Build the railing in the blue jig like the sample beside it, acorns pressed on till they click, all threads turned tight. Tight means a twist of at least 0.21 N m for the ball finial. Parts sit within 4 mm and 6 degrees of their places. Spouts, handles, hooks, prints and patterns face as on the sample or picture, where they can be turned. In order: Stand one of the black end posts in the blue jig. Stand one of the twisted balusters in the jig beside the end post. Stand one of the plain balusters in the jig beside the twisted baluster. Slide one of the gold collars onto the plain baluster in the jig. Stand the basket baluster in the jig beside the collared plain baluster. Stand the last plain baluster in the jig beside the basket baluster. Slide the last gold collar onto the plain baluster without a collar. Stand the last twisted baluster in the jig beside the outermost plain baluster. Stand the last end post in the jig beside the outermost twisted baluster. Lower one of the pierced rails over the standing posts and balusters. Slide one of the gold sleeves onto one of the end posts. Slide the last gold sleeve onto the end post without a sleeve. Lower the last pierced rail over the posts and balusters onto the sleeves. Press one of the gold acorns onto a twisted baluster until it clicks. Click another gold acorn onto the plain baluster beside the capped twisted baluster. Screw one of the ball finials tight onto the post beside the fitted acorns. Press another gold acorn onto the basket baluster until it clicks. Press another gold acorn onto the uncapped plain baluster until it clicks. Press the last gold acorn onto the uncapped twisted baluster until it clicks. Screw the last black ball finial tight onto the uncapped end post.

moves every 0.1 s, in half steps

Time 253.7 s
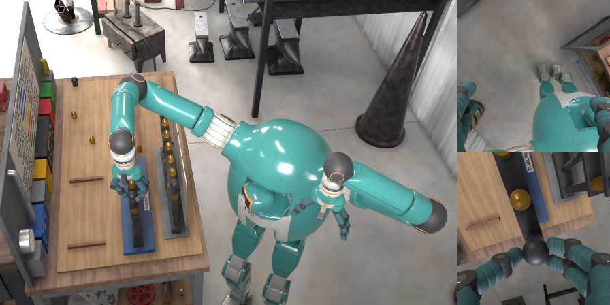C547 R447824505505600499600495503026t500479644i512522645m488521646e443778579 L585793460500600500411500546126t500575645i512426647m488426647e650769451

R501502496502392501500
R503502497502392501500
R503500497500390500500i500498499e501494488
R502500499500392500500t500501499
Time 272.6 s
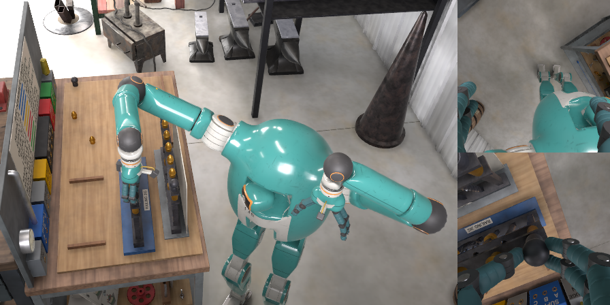C547 R449825506498600495483495402021t500482644i512520646m488519646e441783581 L585793460500600500411500546126t500575645i512426647m488426647e650769451

R503500497500604500500t500529484i500474489m500474489e503488488
R503500497500610500500t500528486i500475490m500475490
R503500497500608500500i500476490m500476490
R501500496498608499500t500527486
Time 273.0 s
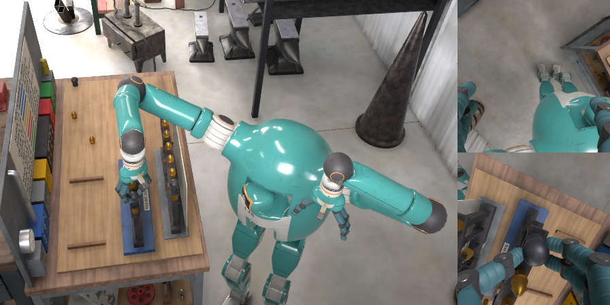C547 R449825506495600498414495449021t500481644i512520646m488519646e441781579 L585793460500600500411500546126t500575645i512426647m488426647e650769451

R501500496498610499500t500526487i500477491m500477491
R501500496500610500500i500478491e503488488
R501500496500610500500
R499500496498608499500t500525488i500478492m500478491
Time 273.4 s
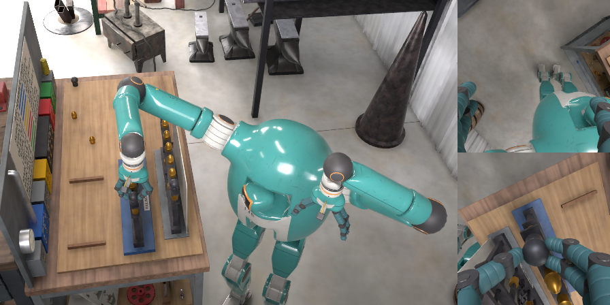C547 R449825505495600503404494529021t500481644i512520646m488519646e442780576 L585793460500600500411500546126t500575645i512426647m488426647e650769450

R499500498498610499500
R499500498498610499500e504492495
R499500498498610499500t500524489
R499500498498608499500
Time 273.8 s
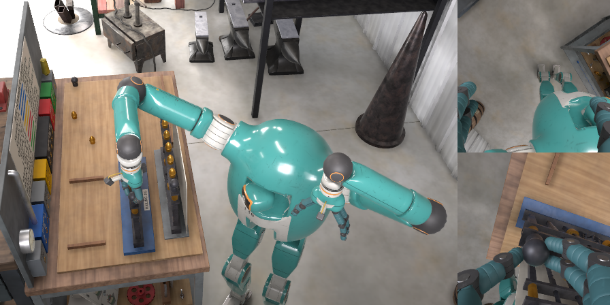C547 R449825505498600505447495585022t500481644i512521646m488519646e442779575 L584793460500600500411500546126t500575645i512426647m488426647e650770450

R496500499500608500500
R496500501500608500500t500524489i500480492m500480492e502496501
R496500501498610499500
R498500501498610499500t500523490i500481493
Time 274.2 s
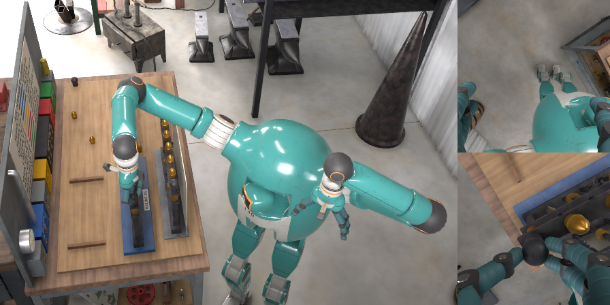C547 R448825504502600505526495597022t500481644i512520646m488519646e442778576 L585793460500600500411500546126t500575645i512426647m488426647e650769451

R497500503500610500500m500481493
R499500504500608500500t500522490e504496514
R499500504498610499500i500482493
R499500504498608499500
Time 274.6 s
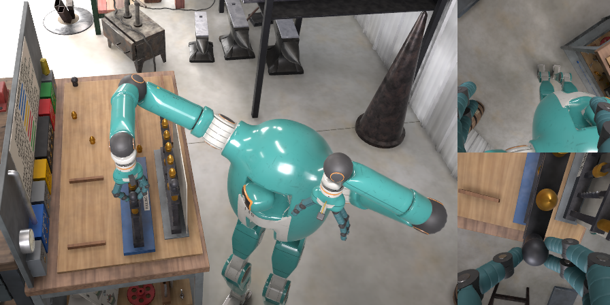C547 R448825505505600501588495547022t500480644i512520646m488518646e443778578 L585793460500600500411500546126t500575645i512426647m488426647e650769451

R499500504500610500500
R501500504500610500500
R501500504500610500500t500521491m500482493
R501500502500610500500
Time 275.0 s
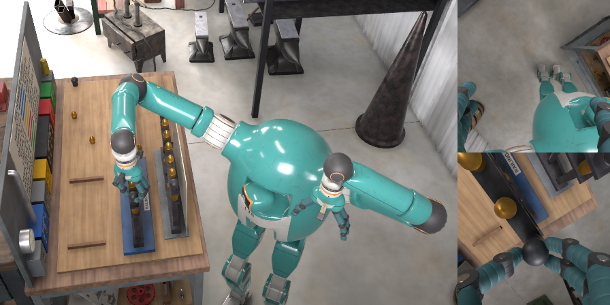C547 R448825505504600497590495457022t500480644i512520646m488519646e442780581 L585793460500600500411500546126t500575645i512426647m488426647e650769451

R503500503500608500500i500483494e504496507
R503500503500598500500
R501500502500582500500
R502500501500548500500
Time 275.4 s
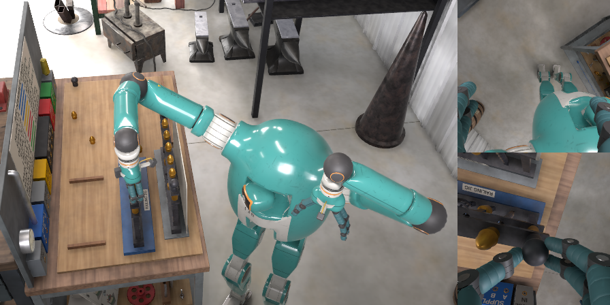C547 R448825506501600495539495408022t500480644i512520646m488519646e443780582 L585793460500600500411500546126t500575645i512426647m488426647e650769450

R502500501500518500500
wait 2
Rt500516494i500487495m500487495
R499498502t500505499i500495499m500495499
Rt500499500i500501500m500501500
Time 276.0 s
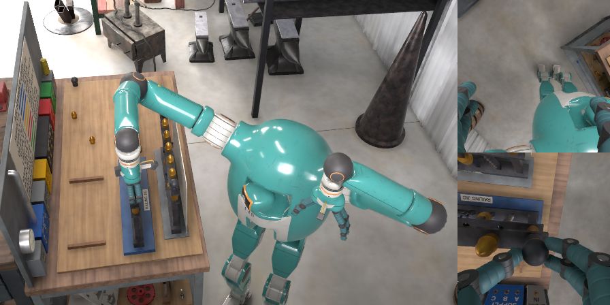C547 R448825506501600495532495405023t500480645i512520646m488519646e443780582 L585793460500600500411500546126t500575645i512426647m488426647e650769451

R500498500500494500500t500498500i500502500m500502500
R500500500500468500500t500498500i500503500m500503500
R498500499500438500500
R498500499500416500500t500499500
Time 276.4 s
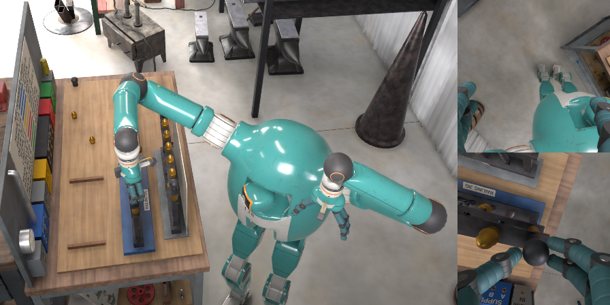C547 R448825506501600495547495412028t500478645i512523646m488522646e443780582 L585793460500600500411500546126t500575645i512426647m488426647e650769451

R499500498500404500500i500500499e502494494
R499500498502398501500i500499500
R499500498502398501500
R499502498502398501500
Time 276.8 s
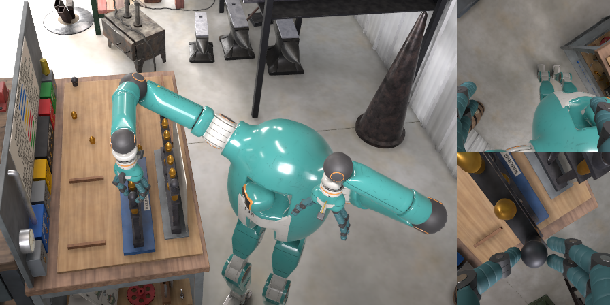C547 R448825506505600498597495474029t500477645i512523646m488523647e443779580 L585793460500600500411500546126t500575645i512426647m488426647e650769451

R499500496500400500500t500501499
R501500496500400500500
R501500496500398500500e501494490
R503500497500398500500
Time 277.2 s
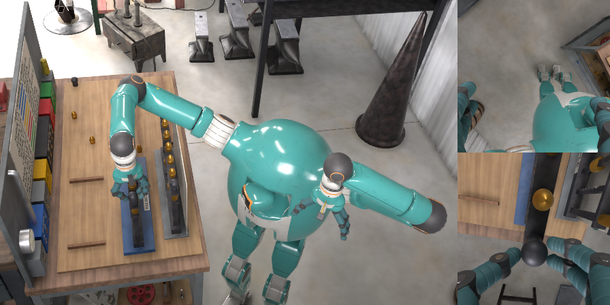C547 R448825505505600501592495540029t500477644i512523646m488523647e442779578 L585793460500600500411500546126t500575645i512426647m488426647e650769451

R502500499500398500500
R502502499502398501500
R502500499502398501500e500496492
R502500499500398500500
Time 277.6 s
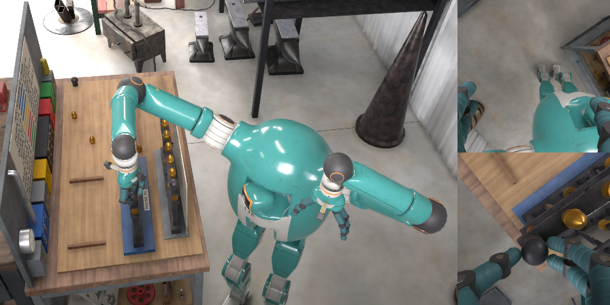C547 R448825505503600505529495596029t500477644i512523646m488523647e442778575 L585793460500600500411500546126t500575645i512426647m488426647e650769451

R504498499500400500500
R504500501500400500500
R502500501500398500500e501500504
R502500501500398500500i500500499
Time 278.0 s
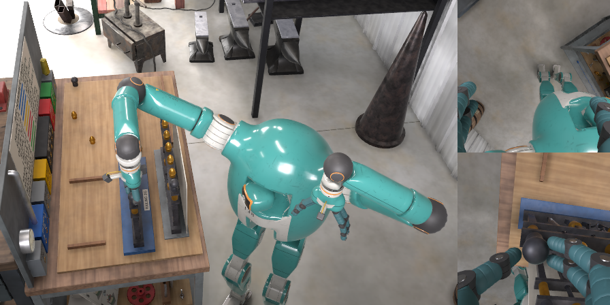C547 R449825505499600505455495589029t500477644i512524647m488523647e442779575 L585793460500600500411500546126t500575645i512426647m488426647e650769451

R502500501500398500500
R501500502502398501500i500499499
R501500502502400501500
R501500502500400500500e501502511
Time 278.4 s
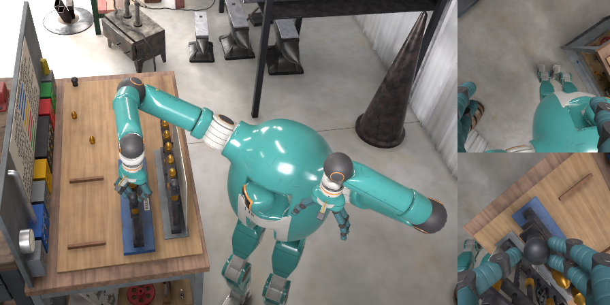C547 R449825505495600503406495533029t500477644i512524646m488523647e441780576 L585793460500600500411500546126t500575645i512426647m488426647e650769451

R501500502500400500500
R501500502500408500500m500499499
R499502502502424501500i500499500
R500500500500456500500
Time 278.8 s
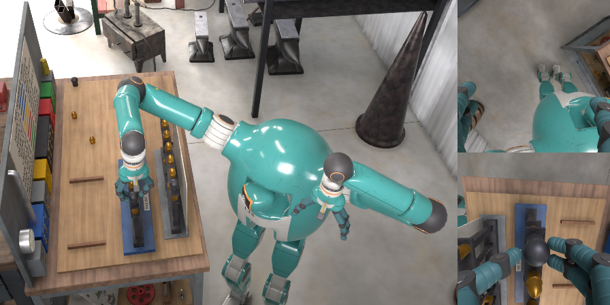C547 R449825506495600499404495472029t500477644i512524646m488523646e441781578 L585793460500600500411500546126t500575645i512426647m488426647e650769451

Rm500499500
hold
hold
Rt500502502i500497501m500501501
R501502498
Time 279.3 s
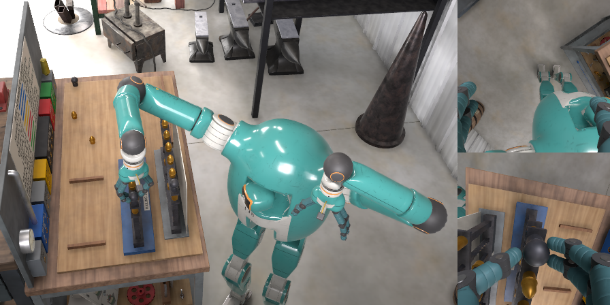C547 R449825505495600498408495461028t500477644i512523646m488522646e441781579 L585793460500600500411500546126t500575645i512426647m488426647e650769451

Rt500503501i500496500m500501500
R500502500500504500500t500501500i500499500m500499500
R500500500500530500500t500517493i500487496m500485496
R501500498500560500500t500533482i500474489m500472489
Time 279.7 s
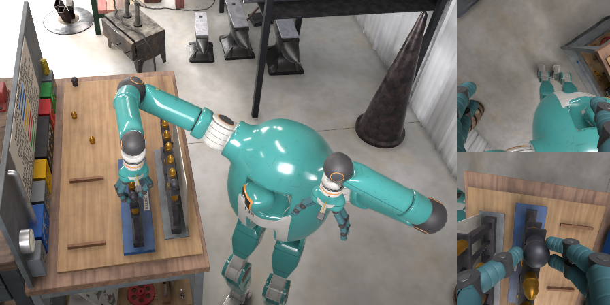C547 R449825505495600499405495470024t500480645i512521646m488523647e441781578 L585793460500600500411500546126t500575645i512426647m488426647e650769451

R499500498500582500500t500542470i500465481m500463481e502492492
R499500498501594498500t500540472i500466482m500465482
R501500498501598498500t500536477i500469485m500467484
R501504498500598500500t500530483i500475489m500469486
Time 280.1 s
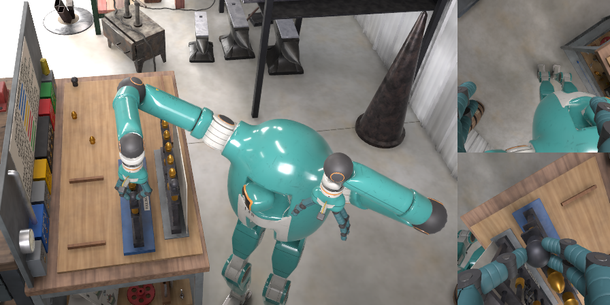C547 R449825505496600502404495527017t500486642i512517645m488521646e442780576 L585793460500600500411500546126t500575645i512426647m488426647e650769451

R498504499498598499500t500533480i500471487m500465483e504492495
R498504499498600499500t500537476i500468484m500462480
R498504499500598500500t500537475
R498506499501598498500i500469484
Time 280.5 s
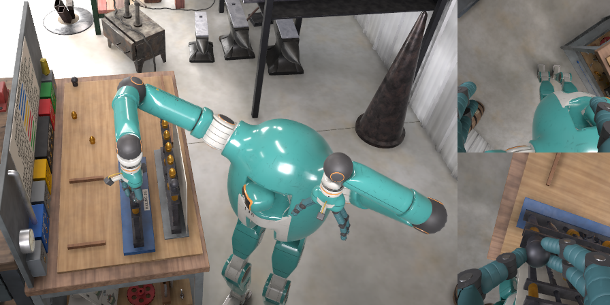C547 R449825504498600504447495585016t500485643i512516645m488521646e442778575 L585793460500600500411500546126t500575645i512426647m488426647e650769451

R498506501499598498500t500536476m500463481
R498506501498600499500e503496503
R498506501500600500500
R498506501500596500500t500535477i500470485m500464481
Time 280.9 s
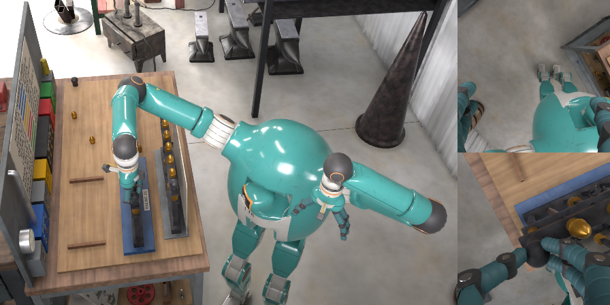C547 R448825504502600505527495596016t500485643i512516645m488521646e442778575 L585793460500600500411500546126t500575645i512426647m488426647e650769450

R498506501498588499500
R498506499498576499500
R500506500501544498500
R501504498501514498500
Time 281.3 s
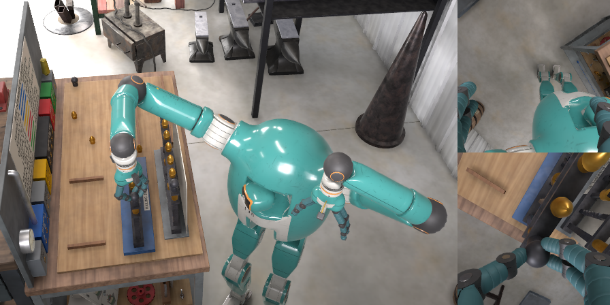C547 R448825505504600503572495569016t500485643i512516645m488521646e442779577 L585793460500600500411500546126t500575645i512426647m488426647e650769450

hold
hold
R501506498498544501500t500535478
R500506500498582501500e503498511
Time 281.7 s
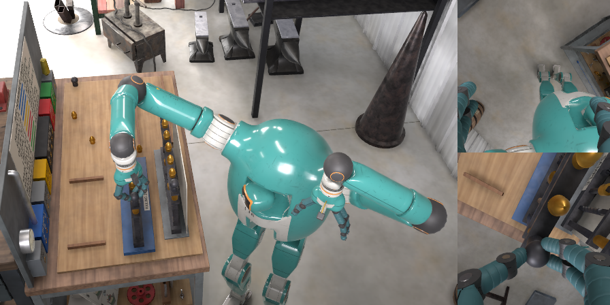C547 R448825505504600502581495559016t500485643i512516645m488521646e442779577 L585793460500600500411500546126t500575645i512426647m488426647e650769450

R498506499498562499500
hold
hold
hold
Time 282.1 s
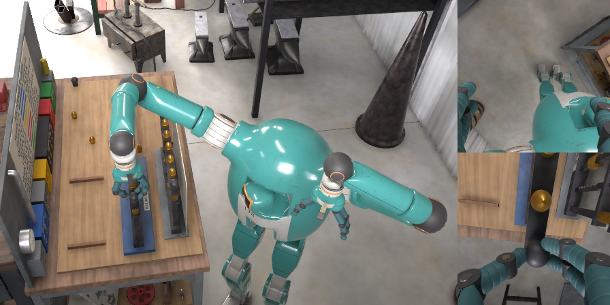C547 R448825505505600501593495535016t500485643i512516645m488521646e443779578 L585793460500600500411500546126t500575645i512426647m488426647e650769451

R501506496500546500500
R501506498500582500500
R501506498498560499500t500534479i500471485m500463480
R501506496498524499500
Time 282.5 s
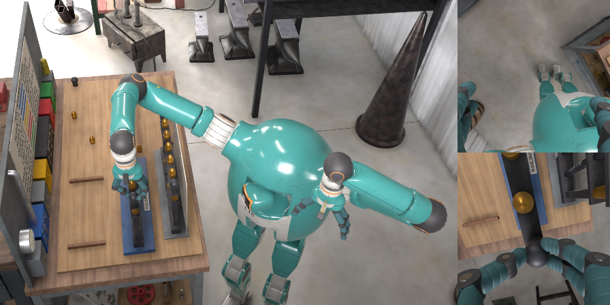C547 R448825506505600499600495498016t500485643i512516645m488521646e442779580 L585793460500600500411500546126t500575645i512426647m488426647e650769451

hold
hold
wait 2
Rt500527486i500478490m500472487
R500504494t500510497i500492498m500490497
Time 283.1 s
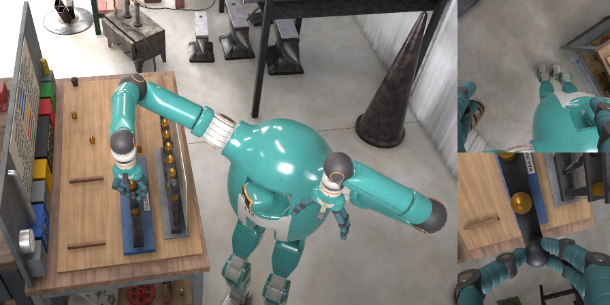C547 R448825506505600499600495496017t500485643i512516645m488521646e442779580 L585793460500600500411500546126t500575645i512426647m488426647e650769451

Rt500499500i500501500m500501500
Rt500498500i500502500m500502500
Rt500498500i500503500m500503500
Rt500498499i500503500m500503500
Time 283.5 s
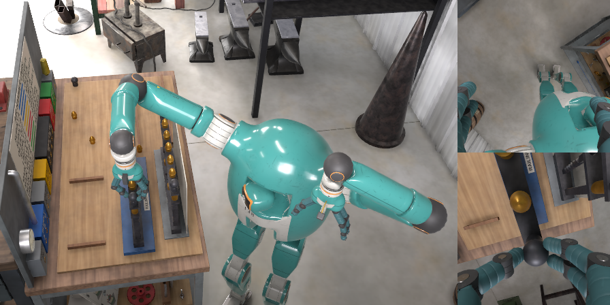C547 R448825505505600499600495495024t500481644i512519645m488523646e442779580 L585793460500600500411500546126t500575645i512426647m488426647e650769451

Rm500502500
Ri500501500m500501500
Rm500499500
Rt500501500
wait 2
R500496500t500490501i500512500m500509500
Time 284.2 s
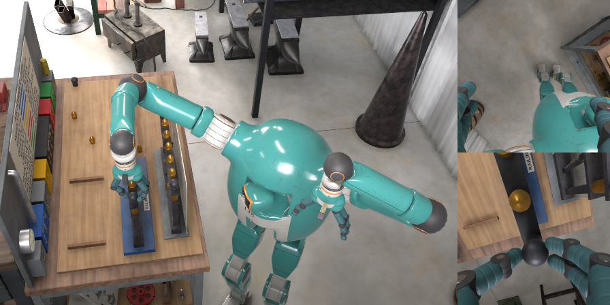C547 R448825505505600498600495496026t500479643i512521645m488524646e442779580 L585793460500600500411500546126t500575645i512426647m488426647e650769451

R500488500t500483502i500518500m500512500
R501476498t500483502i500515501
R500468500t500491501i500507501
R500462500t500498501i500501501
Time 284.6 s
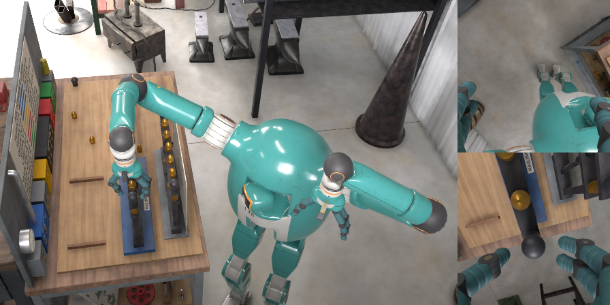C547 R448822505505600498600495496054t500464645i512536646m488534646e443778579 L585793460500600500411500546126t500575645i512426647m488426647e650769451

R500464500
R500474500
R500484500
hold
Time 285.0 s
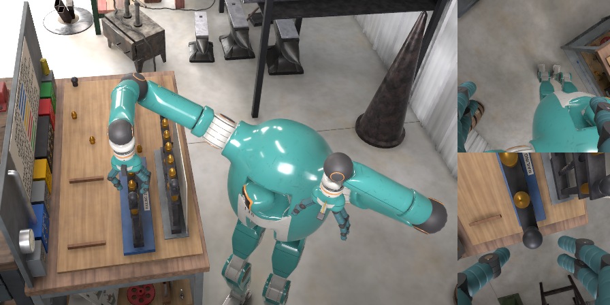C547 R448814505505600498600495496055t500463646i512536647m488535646e443777578 L585793460500600500411500546126t500575645i512426647m488426647e650769451

R500498500
hold
hold
B499499500
B496497501
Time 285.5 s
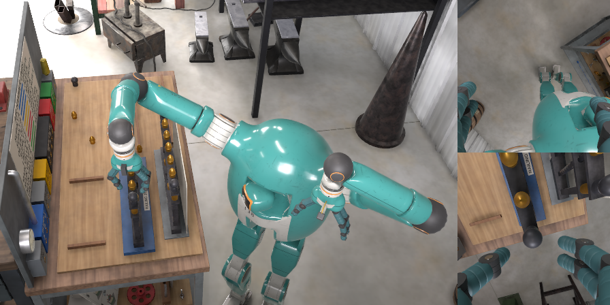C547 R448814505505600499600495496055t500464646i512536647m488535646e443777578 L585793460500600500411500546126t500575645i512426647m488426647e650769451

B490494503
B483489504
B475484506
B468480508
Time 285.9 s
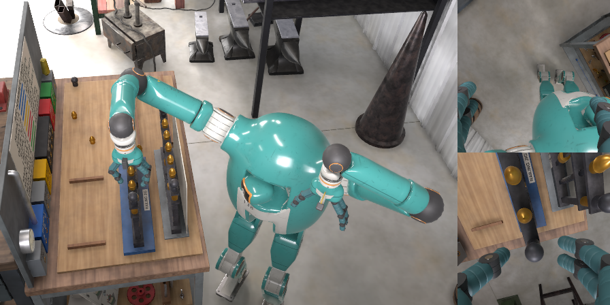C547 R448814513505600499600495497055t500464646i512536647m488535646e442776585 L585793470500600501411500545126t500575645i512426647m488426647e650769460

B463477510
B458473511
B453469512
B449467514
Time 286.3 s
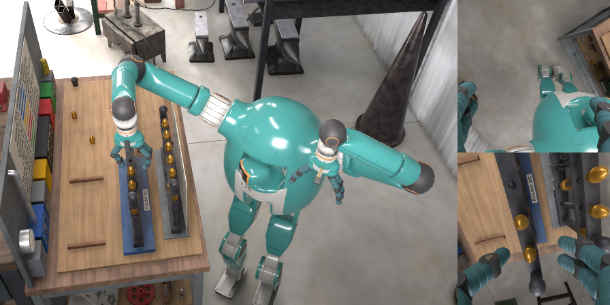C547 R447814532505600499600495501055t500464646i512536647m488535646e439776602 L586793494500600501409500542126t500575645i512426647m488426647e651769484

B446465515
B444464515
B442463515
B441462515
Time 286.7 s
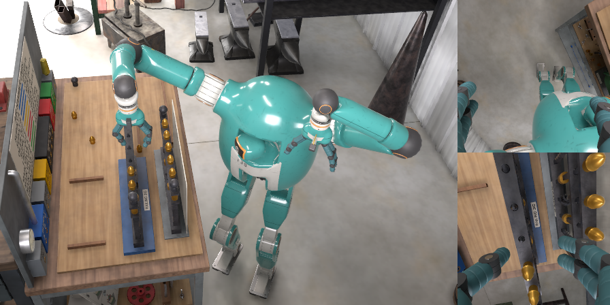C547 R445814553505600499600495505055t500464646i512536647m488535646e434776625 L585793521500600500408500538126t500575645i512426647m488426647e651769517

B442463515
B443463515
B446465515
B449467514
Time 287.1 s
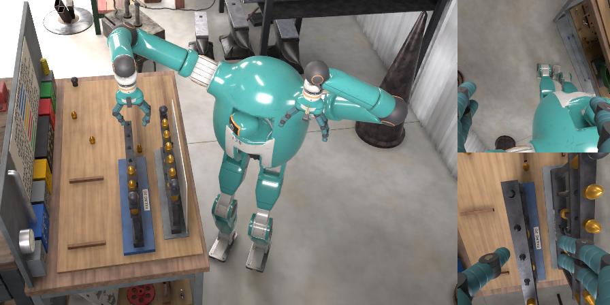C547 R442814577505600499599495510055t500464646i512536647m488535646e427776648 L583793552500600500406500534126t500575645i512426647m488426647e649769551

B452469512
B457472511
B462476510
B468480509
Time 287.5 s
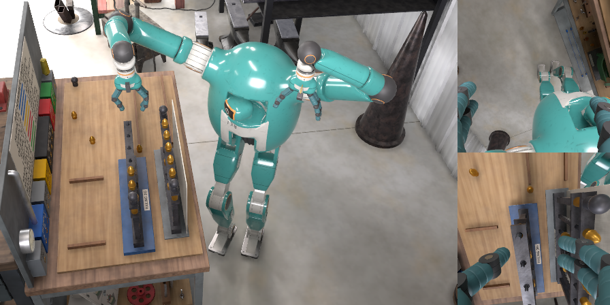C547 R438814598505600499599495513055t500464646i512536647m488535646e421776666 L580793577500600500405500530126t500575645i512426647m488426647e647769577

B474484507
B481488505
B488492503
B495496501
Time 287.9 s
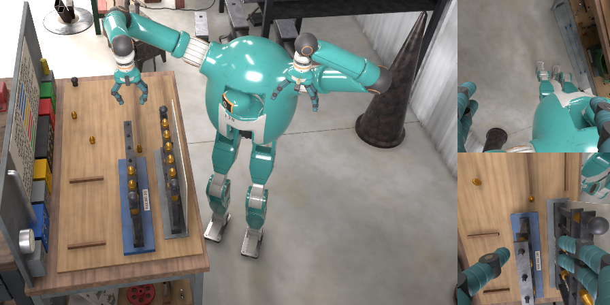C547 R437814605505600499599495515055t500464646i512536647m488535646e419777674 L579793586500600500404500529126t500575645i512426647m488426647e645769589

hold
hold
hold
hold
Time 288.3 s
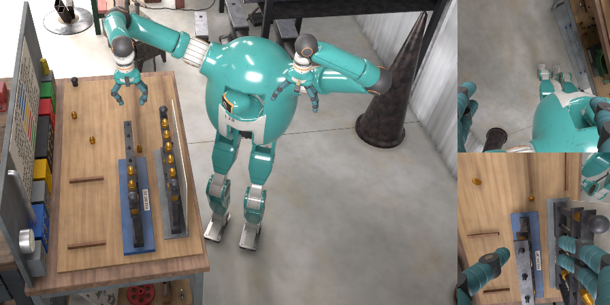C547 R437814604505600500599495515055t500464646i512536647m488535646e418777674 L579793585500600500404500529126t500575645i512426647m488426647e645769589

hold
hold
hold
R501510503
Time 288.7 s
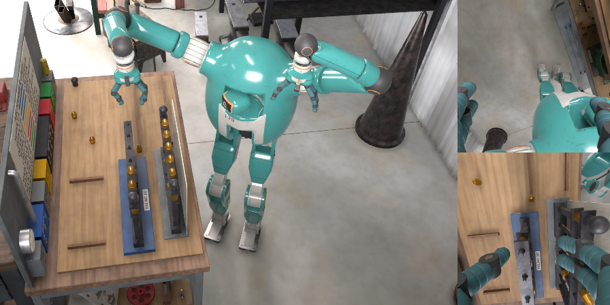C547 R437814604505600499599495515055t500464646i512536647m488535646e418777675 L579793586500600500404500529126t500575645i512426647m488426647e645769589

R500524504
R500546509499502502500
R500566513499504502500
R500584518501504503500
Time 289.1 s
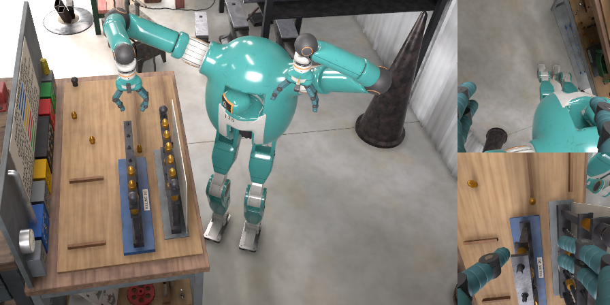C547 R437826607504600499599496513055t500464646i512536647m488535646e417780678 L579793586500600500404500529126t500575645i512426647m488426647e645769589

R500594518501504503500
R500596518501504503500
R501598521499504502500
R501596521499504502500
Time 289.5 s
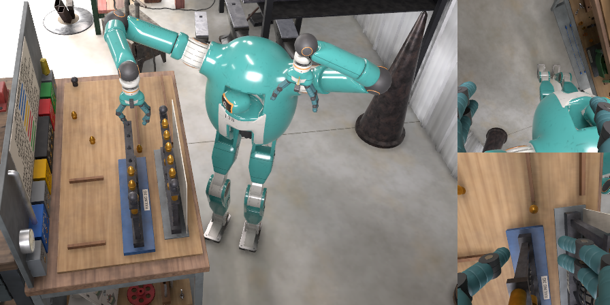C547 R437848611502600500600498510055t500464646i512536647m488535646e415786682 L579793586500600500404500529126t500575645i512426647m488426647e645769589

R499598520501504503500
R500596518501504503500
R500596518499504502500
R501582516499504502500
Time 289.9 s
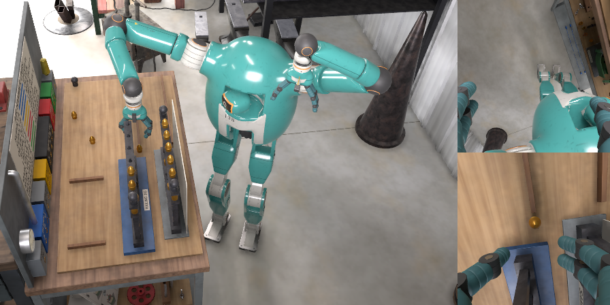C547 R437866614501600500600499507055t500464646i512536647m488535646e414790683 L579793586500600500404500529126t500575645i512426647m488426647e645769589

R501566512e501498489
R501546507e500498487
R499524502
R499512502
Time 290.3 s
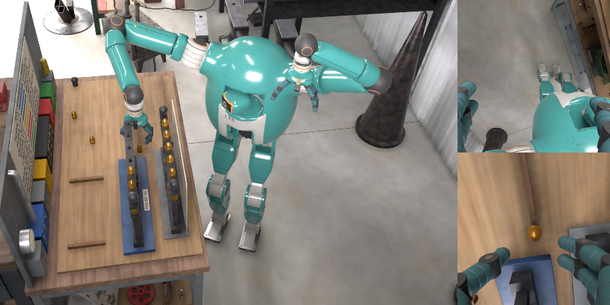C547 R437877616500600500600500506055t500464646i512536647m488535646e413790681 L579793586500600500404500529126t500575645i512426647m488426647e645769589

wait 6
R501498498
hold
hold
hold
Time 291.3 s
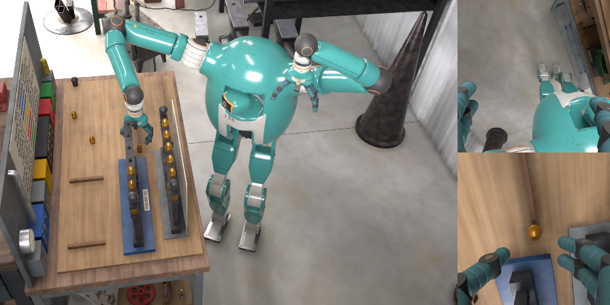C547 R437877616500600500600500506055t500464646i512536647m488535646e413790681 L579793586500600500404500529126t500575645i512426647m488426647e645769589

R502526505t500509500i500491500m500492500
R503552511t500512500i500488500m500488500
R502556510t500512500i500488500m500488500
R501548503t500513500i500487500m500488500
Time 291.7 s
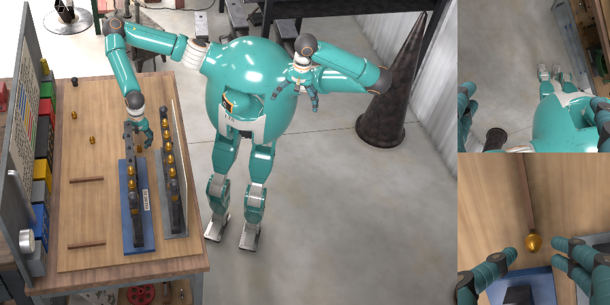C547 R437886617500600500600500506035t500474646i512526647m488526646e413791678 L579793586500600500404500529126t500575645i512426647m488426647e645769589

R500532500t500513500i500488500m500489500
R500518500t500511500i500488500m500489500
Rt500501499i500494499m500495500
Rt500499499i500499499m500495500
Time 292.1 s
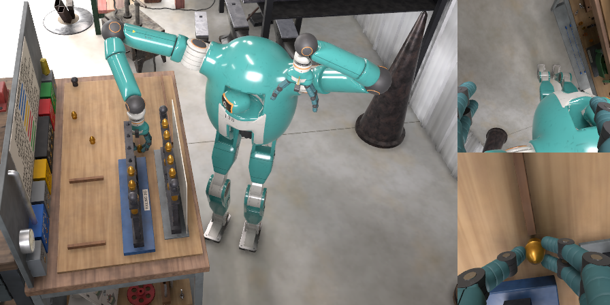C547 R437890617500600500600500505016t500483646i512517648m488515647e412792676 L579793586500600500404500529126t500575645i512426647m488426647e645769589

Rt500512496i500491497m500494498
Rt500529486i500479491m500482492
Rt500542473i500468483m500471484
Rt500542470i500465480m500470483
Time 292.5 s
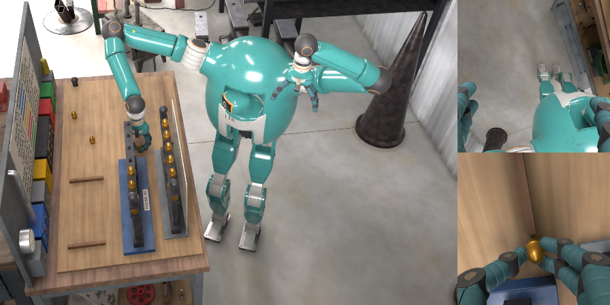C547 R437890617500600500600500505009t500487645i512515646m488511645e412792676 L579793586500600500404500529126t500575645i512426647m488426647e645769589

Rt500539473i500467482m500473485
R502502501t500538473
R502494501t500537474m500474485
R502482501t500536475m500475486
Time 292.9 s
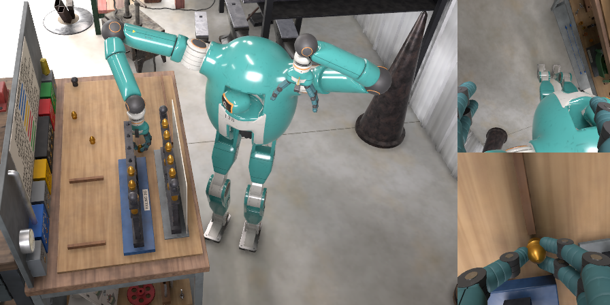C547 R437889617500600500600500505008t500488644i512515646m488511645e412792676 L579793586500600500404500529126t500575645i512426647m488426647e645769589

R500462500t500534477i500469483m500476487
R500448500t500529483i500473487m500480490
R502446501t500527484i500475488m500482491
R500454500t500530481i500472486m500480489
